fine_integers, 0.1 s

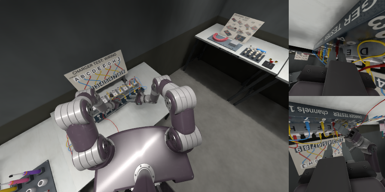R 463 47 155, 37 85 -37, -92 40 0, 32. L 504 160 63, 62 -39 -68, 53 85 0, 11. Base. Camera 6 -11 908, 52 -8 -85, -15 -99 0
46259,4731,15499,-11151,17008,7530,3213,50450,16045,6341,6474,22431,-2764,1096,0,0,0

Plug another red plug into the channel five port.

46371,4764,15470,-11146,17041,7550,3213,50215,15979,5317,6554,22798,-2735,0,-22,3,-1
